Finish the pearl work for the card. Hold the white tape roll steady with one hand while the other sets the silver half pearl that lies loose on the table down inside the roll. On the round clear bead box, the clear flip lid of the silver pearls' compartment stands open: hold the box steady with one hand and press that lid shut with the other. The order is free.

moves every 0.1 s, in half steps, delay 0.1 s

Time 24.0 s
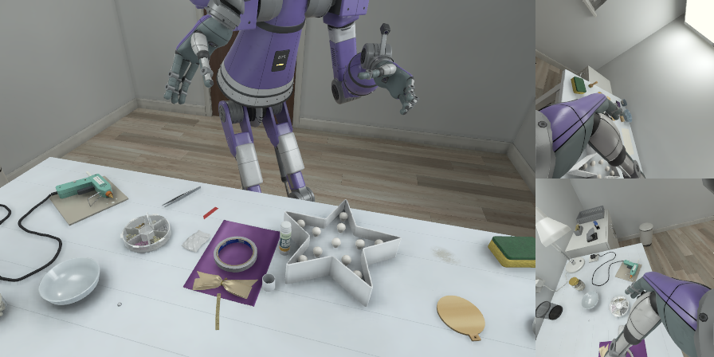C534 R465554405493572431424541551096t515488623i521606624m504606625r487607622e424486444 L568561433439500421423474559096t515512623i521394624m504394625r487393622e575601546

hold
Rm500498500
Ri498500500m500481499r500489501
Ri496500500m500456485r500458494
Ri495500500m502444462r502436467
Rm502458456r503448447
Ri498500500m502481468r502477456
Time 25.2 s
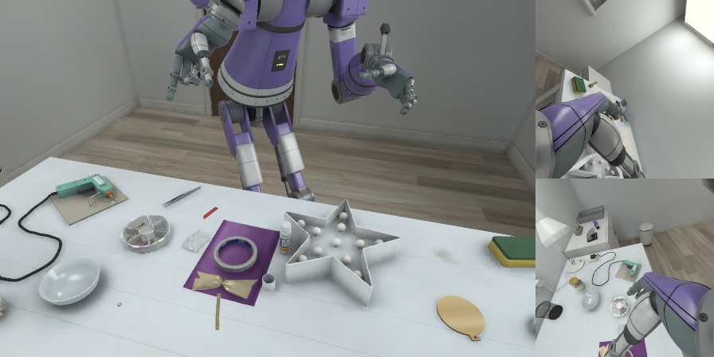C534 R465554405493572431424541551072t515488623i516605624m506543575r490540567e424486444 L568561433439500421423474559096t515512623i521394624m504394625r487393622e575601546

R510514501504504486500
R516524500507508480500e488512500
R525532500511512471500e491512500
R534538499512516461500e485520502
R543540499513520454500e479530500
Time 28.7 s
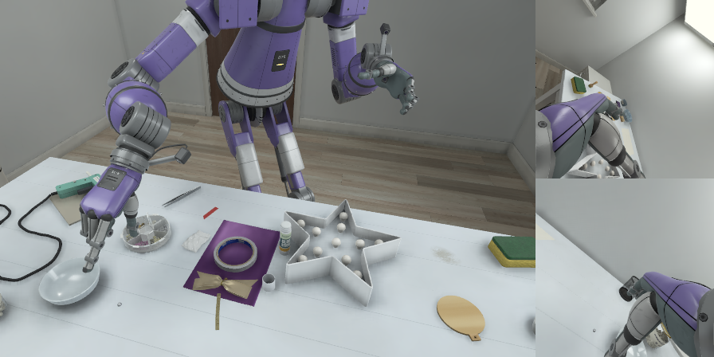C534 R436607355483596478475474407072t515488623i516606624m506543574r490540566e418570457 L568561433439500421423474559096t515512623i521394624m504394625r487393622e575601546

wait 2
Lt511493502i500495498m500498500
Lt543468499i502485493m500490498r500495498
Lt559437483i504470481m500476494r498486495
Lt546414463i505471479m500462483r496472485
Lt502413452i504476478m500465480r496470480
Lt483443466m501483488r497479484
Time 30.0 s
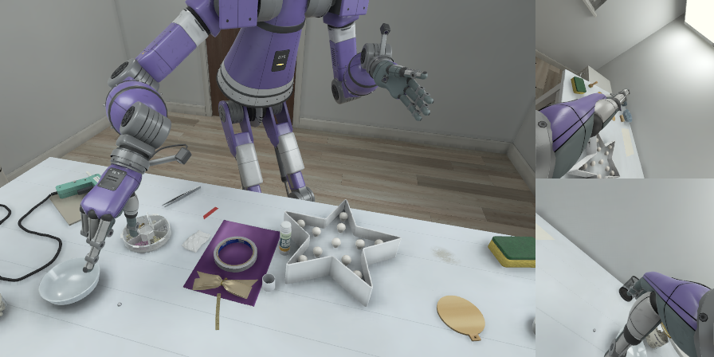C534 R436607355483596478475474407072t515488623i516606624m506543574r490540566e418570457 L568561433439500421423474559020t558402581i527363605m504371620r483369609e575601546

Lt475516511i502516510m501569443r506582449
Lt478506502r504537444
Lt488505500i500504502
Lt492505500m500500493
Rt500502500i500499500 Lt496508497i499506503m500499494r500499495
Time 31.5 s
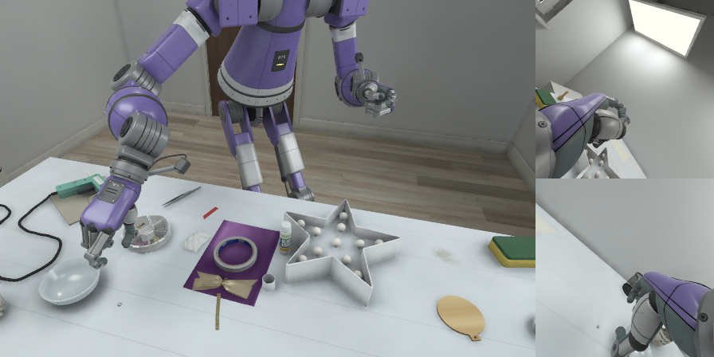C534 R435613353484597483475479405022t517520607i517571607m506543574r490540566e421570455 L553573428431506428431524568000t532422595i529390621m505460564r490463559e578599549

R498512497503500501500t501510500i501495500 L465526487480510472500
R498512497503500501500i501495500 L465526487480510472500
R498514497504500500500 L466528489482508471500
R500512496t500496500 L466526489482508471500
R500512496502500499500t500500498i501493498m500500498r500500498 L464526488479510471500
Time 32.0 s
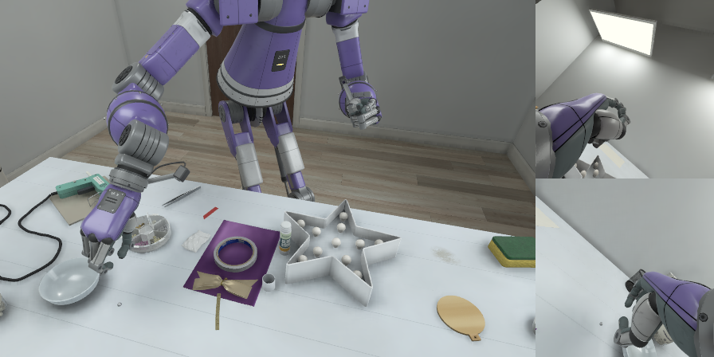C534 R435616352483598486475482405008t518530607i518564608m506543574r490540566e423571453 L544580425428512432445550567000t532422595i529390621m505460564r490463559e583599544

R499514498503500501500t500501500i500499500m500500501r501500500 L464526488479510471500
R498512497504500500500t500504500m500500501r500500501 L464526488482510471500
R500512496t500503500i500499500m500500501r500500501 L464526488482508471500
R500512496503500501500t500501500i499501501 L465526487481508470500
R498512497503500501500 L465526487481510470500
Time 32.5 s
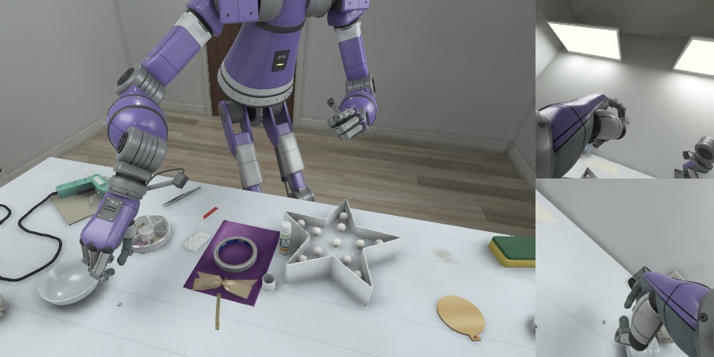C534 R435620351484598489475485404006t517531606i519561607m506543574r490540566e424572452 L534587422427519435468575558000t532422595i529390621m505460564r490463559e585598535

R500512496504500500500 L465526487480510472500
R501514497i500501500 L464526488480510472500
R498514497503500501500 L465524490482508471500
R498512497503500501500 L465524490482508471500
R500512496504500500500 L464526488482510471500
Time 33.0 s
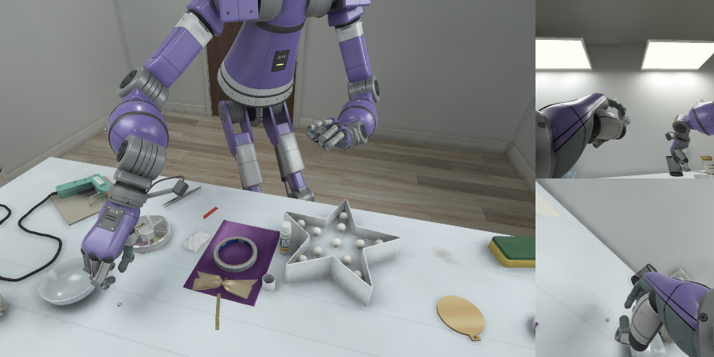C534 R434623350483598492475488404007t517531606i518562608m506543574r490540566e427572450 L524594419428527437496590544000t532422595i529390621m505460564r490463559e584597526

R500512496 L464526488481510470500
R500512496502500499500 L464524488481508470500
R499514498503500501500 L465526487482508471500
R498512497504500500500 L464526488482510471500
R500512496 L466526489480510472500
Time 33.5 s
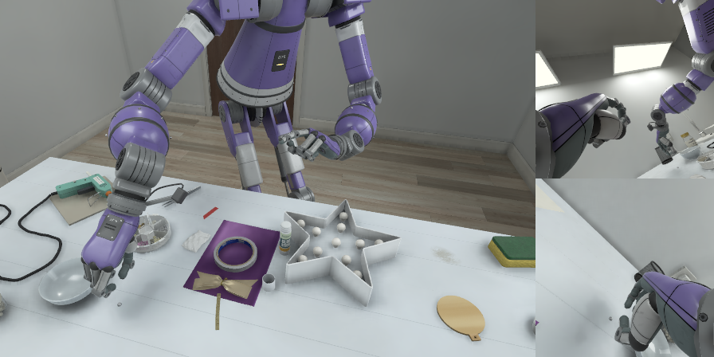C534 R434627350483598495475491404007t517531606i518563608m506543574r490540566e429573448 L514602415431536437525593526000t532422595i529390621m505460564r490463559e582595515

R500514496503500501500 L466524489480508472500
R498512497503500501500 L463526491482508471500
R498512497503500501500 L462526489481508470500
R499514498504500500500 L462526489481510470500
R501508497 L465526487482510471500
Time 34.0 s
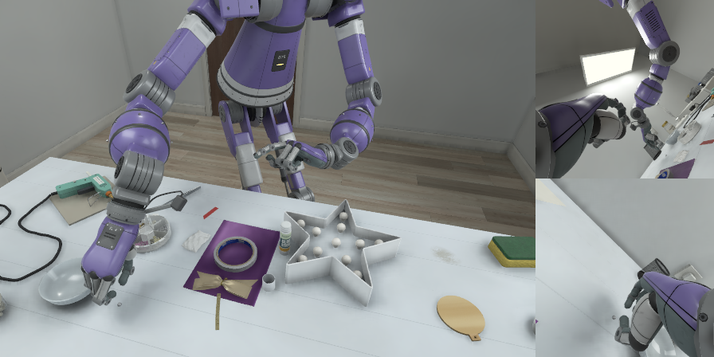C534 R434631349483599498475494403007t517531606i518563608m506543574r490540566e432573446 L504609412437542435551586505000t532422595i529390621m505460564r490463559e578592506

L468530488483508473500
L471534489485506478500
L476536486488504484500
L482542485494504490500
L491544484499502494500
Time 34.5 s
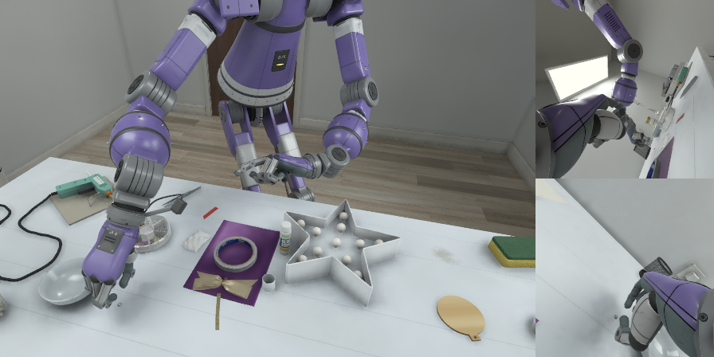C534 R434631348483599499475495403007t517531606i518563608m506543574r490540566e432573445 L496619409441545433567573490000t532422595i529390621m505460564r490463559e570590498

L496538489
L498528492e478490481
L499516494e489492485
R500500500 Le497498495
hold
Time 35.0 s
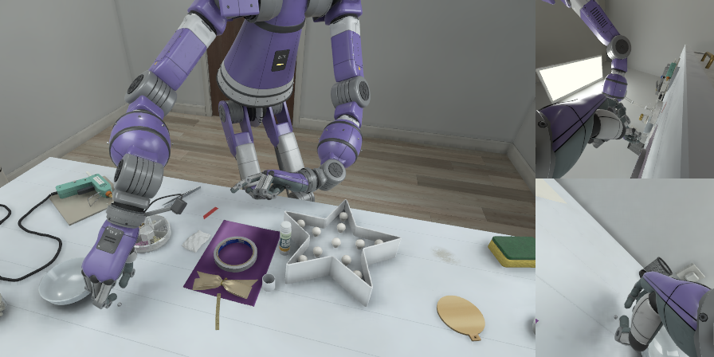C534 R434631348483599499475495403007t517531606i518563608m506543574r490540566e432573446 L495626406442546433569572489000t532422595i529390621m505460564r490463559e565588494

L501500502
hold
hold
R499508498
R497514495
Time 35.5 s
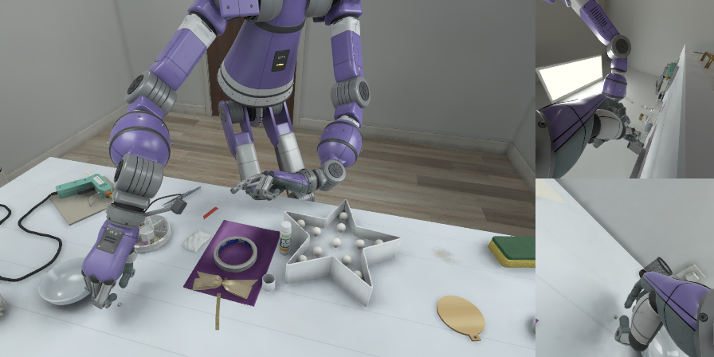C534 R434632348483599499475495403007t517531606i518563608m506543574r490540566e432573445 L495626406442546433569572489000t532422595i529390621m505460564r490463559e565588494

R496522493
R496524493
R498522497
R499516498
R500510500
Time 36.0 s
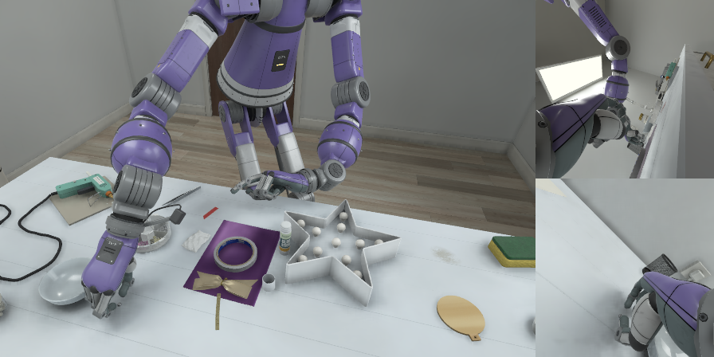C534 R433637347483599499475495403007t517531606i518563608m506543574r490540566e435575444 L496626406442546433569572489000t532422595i529390621m505460564r490463559e565588494

R502508499
hold
R500502500
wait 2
R499502503
R498504505t500503500i500497500
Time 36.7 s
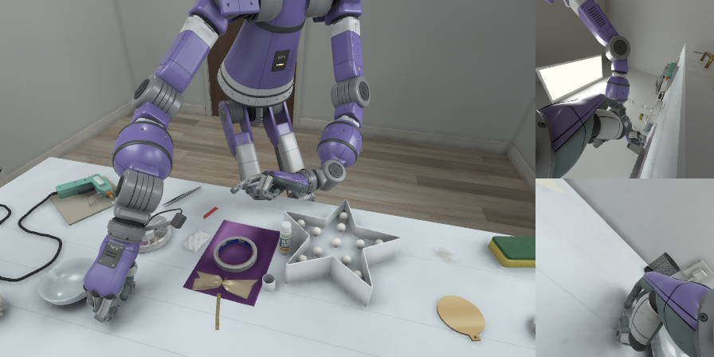C534 R433638347483599499475495403007t517531606i518563608m506543574r490540566e436575444 L496626406442546433569572489000t532422595i529390621m505460564r490463559e565588494

Rt500505500i500495500
hold
Ri501495500
Ri501495500
Rt500501500i501495500
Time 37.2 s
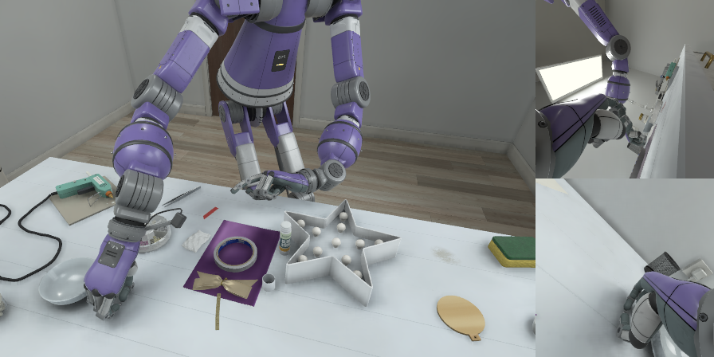C534 R433639347483599499475495403000t517536606i519557608m506543574r490540566e436575444 L496626406442546433569572489000t532422595i529390621m505460564r490463559e565588494

Rt500502500i500495500
Rt500503500i500496500
Rt500499500i500499500
Ri500500499m500500499r500500499
hold
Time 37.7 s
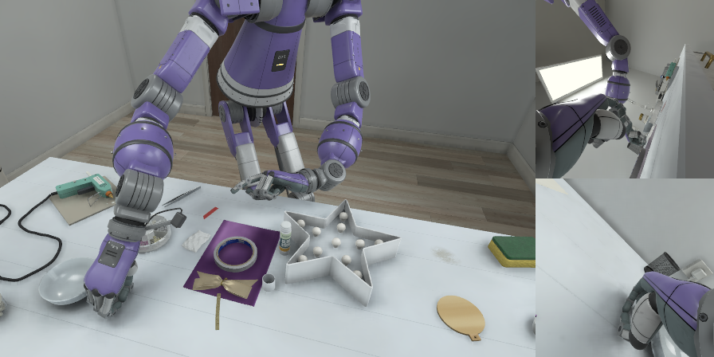C534 R433638347483599499475495403000t517536607i519553608m506543574r490540566e436575444 L496626406442546433569572489000t532422595i529390621m505460564r490463559e565588494

Rt500501499i500498499
Ri500498500r500500499
hold
hold
R507502512500504500500m500501499
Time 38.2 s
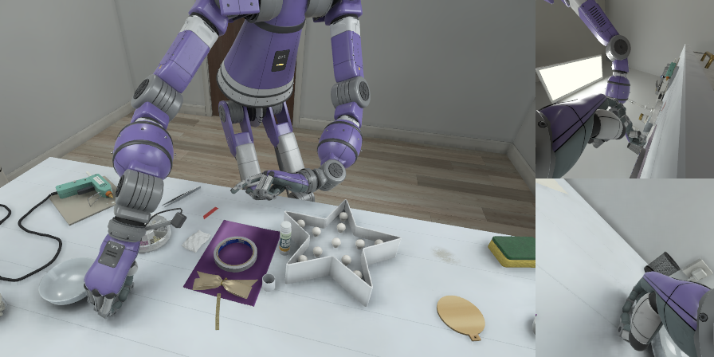C534 R433639347483599499475495403000t517536606i519553608m506543573r490540565e436575444 L496626406442546433569572489000t532422595i529390621m505460564r490463559e565588494

R515502526500508500500
R521502541500512500500
R525502548500512500500
R527502551500508500500
R528502553
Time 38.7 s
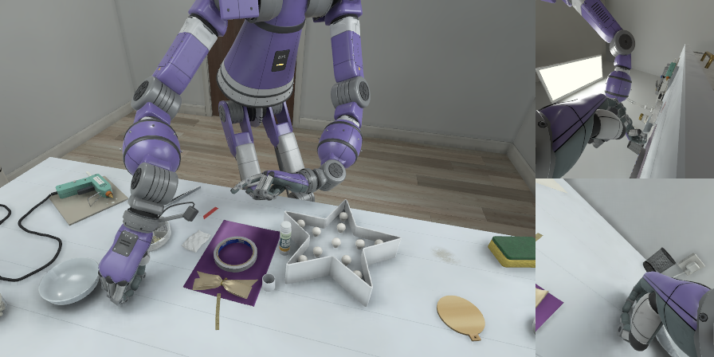C534 R438639357483599500467494406000t517536606i519553608m506544572r490540565e432579452 L496626406442546433569572489000t532422595i529390621m505460564r490463559e565588494

R527502556e475506537
R527502556502496499500
R525502552502492499500
R523502553500492500500
R521502557
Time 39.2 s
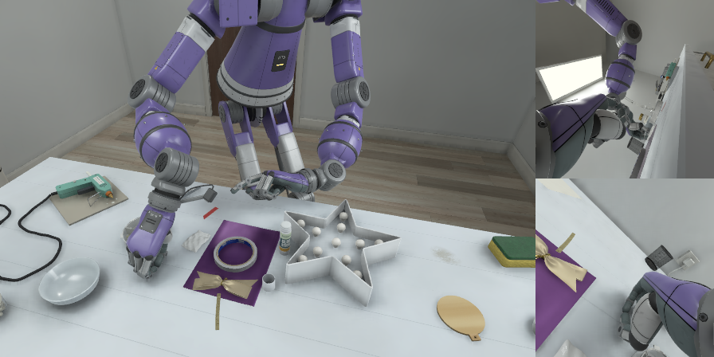C534 R445639371484599499470494405000t517536606i519553608m506544572r490540565e425580463 L496626406442546433569572489000t532422595i529390621m505460564r490463559e565588494

R519502558502496499500
R517502555
R516502557501498502500
R516502557501498502500
R515504558500498500500
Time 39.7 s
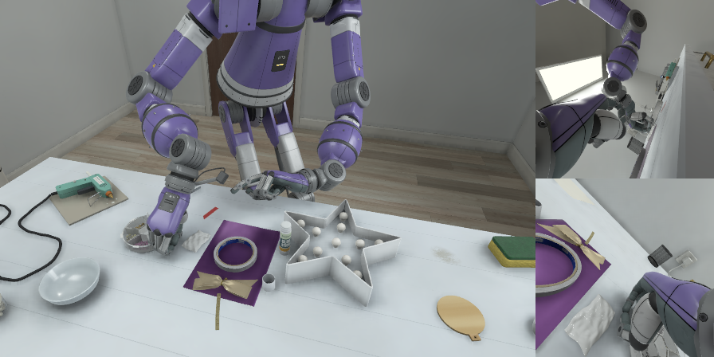C534 R450639387483599499473494404000t517536606i519553608m506544572r490540565e421581474 L496626406442546433569572489000t532422595i529390621m505460564r490463559e565588494

R515504558500498500500
R515502558502498499500
R515502558e488494536
R515504558
R515504558
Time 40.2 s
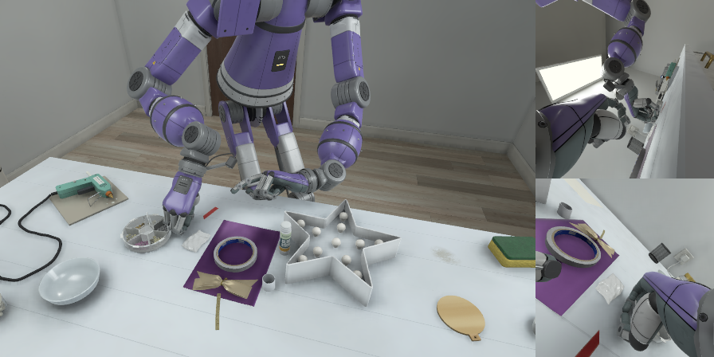C534 R454639404484599498474494403000t517536606i519553608m506544572r490540565e418580485 L496626406442546433569572489000t532422595i529390621m505460564r490463559e565588494

R514502557
R510502547
R508504535
R504504519
hold
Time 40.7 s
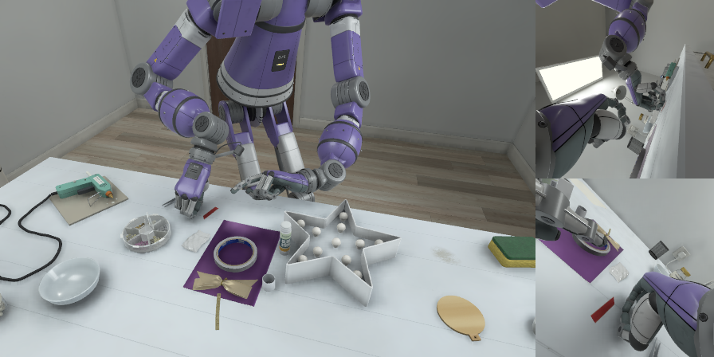C534 R457639414484599499474494403000t517536606i519553608m506544572r490540565e418580493 L495626406442546433569572489000t532422595i529390621m505460564r490463559e565588494

hold
R500502500
R501502502
R504502511
R507502524
R509502536500498500500
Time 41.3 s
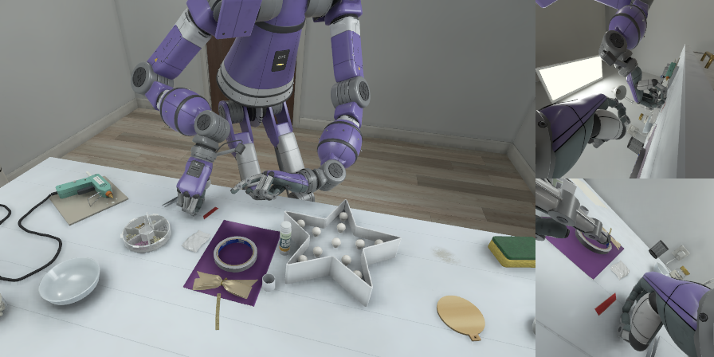C534 R457639418484599499474495403000t517536606i519553608m506544572r490540565e418580495 L496626406442546433569572489000t532422595i529390621m505460564r490463559e565588494

R509502545e495492528
R512502550500498500500e494490531
R512502550500498500500
R511502549501496502500
R510502550501494502500
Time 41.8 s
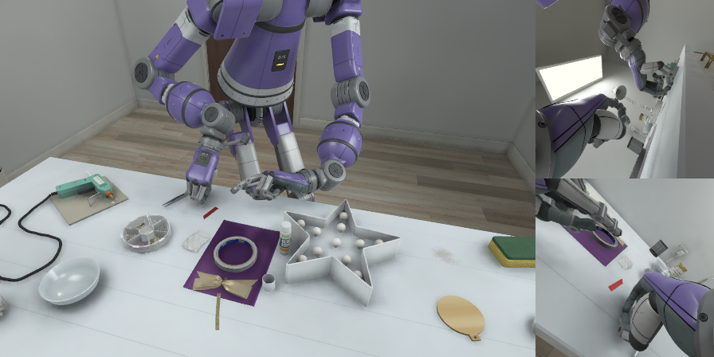C534 R460639432483599498477494403000t517536606i519553608m506544572r490540565e417578503 L496626406442546433569572489000t532422595i529390621m505460564r490463559e565588494

R511504551500494500500
R510504550500494500500
R509502541500492500500
R506502531
R503502517502498499500
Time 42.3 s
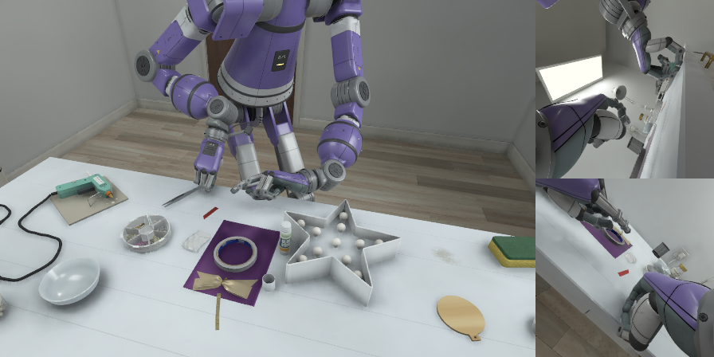C534 R462639442483599497482494402000t517536606i519553608m506544572r490540565e416574512 L496626406442546433569572489000t532422595i529390621m505460564r490463559e565588494

R501502506502498499500
hold
hold
R498502501t500501500i500499500
R497502499t500501500i500499500
R497502499t500499500i500501500
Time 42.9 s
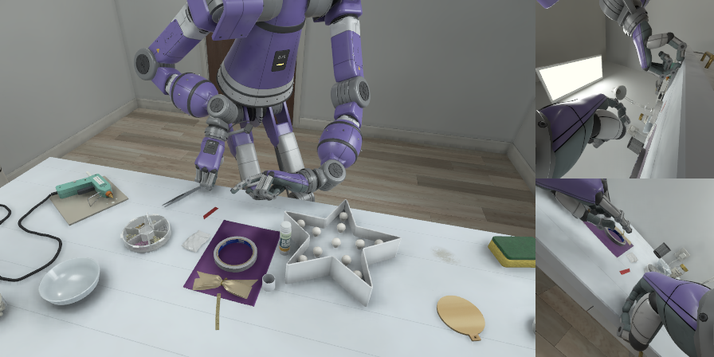C534 R462639443484599498483495402000t517536606i519553608m506544572r490540565e415573512 L496626406442546433569572489000t532422595i529390621m505460564r490463559e565588494

Rt500498500i500502500
hold
Rt500499500
Rt501503500i500498500m500500502r500500502
Rt501505500
Rr500500501
Rt500500499i500499500
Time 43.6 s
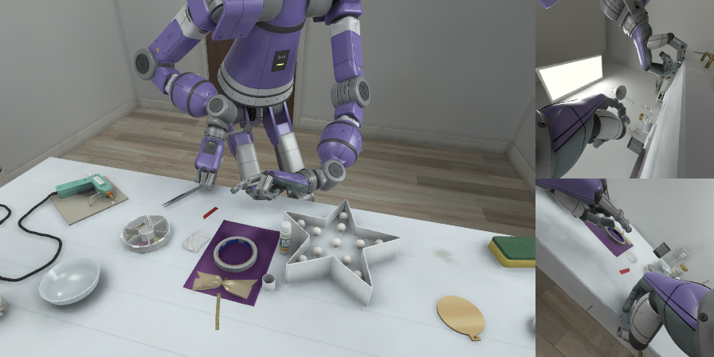C534 R462639443484599497483495402000t517536607i519553608m506544573r490540566e415573512 L496626406442546433569572489000t532422595i529390621m505460564r490463559e565588494

Rt500499499i500500499r500500499
Rm500500499
Rt500501500i500499500r500500499
Rr500500499
hold
R500500500
R500498500
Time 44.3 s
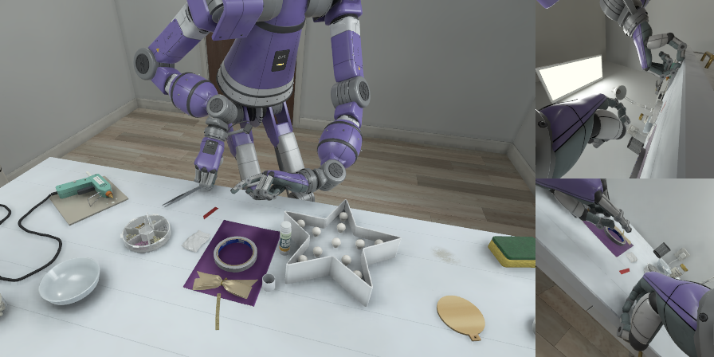C534 R462639443484599498483495402000t517536606i519553608m506544573r490540565e415573512 L496626406442546433569572489000t532422595i529390621m505460564r490463559e565588494

R500496500
hold
R500498500
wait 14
Ri499503500m500500501r500500501
Ri499505500m500500502
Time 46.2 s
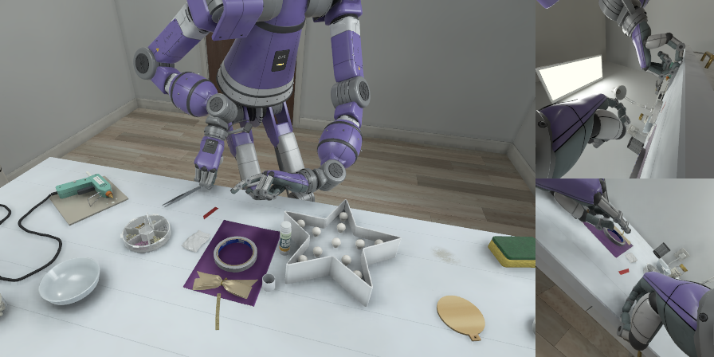C534 R462638443484599498483495402000t517537606i519554608m506544573r490540565e415573512 L496626406442546433569572489000t532422595i529390621m505460564r490463559e565588494

hold
Rr500500501
hold
R500502500
R500504500e499500494
R501504502
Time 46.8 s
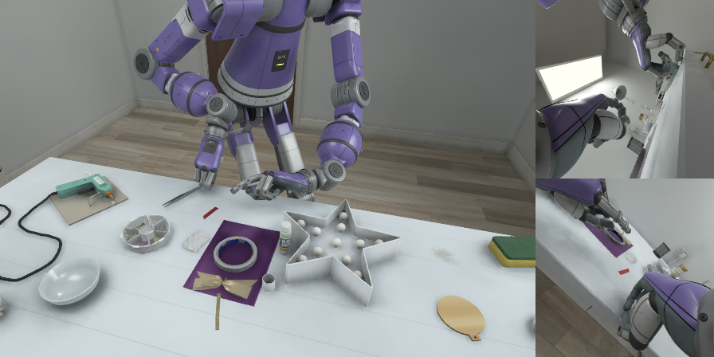C534 R462638443484599498483495402000t517537606i518557608m506544574r490540566e415573512 L496626406442546433569572489000t532422595i529390621m505460564r490463559e565588494

R500502504
R501500506
R501500506
R501500506
R501500506
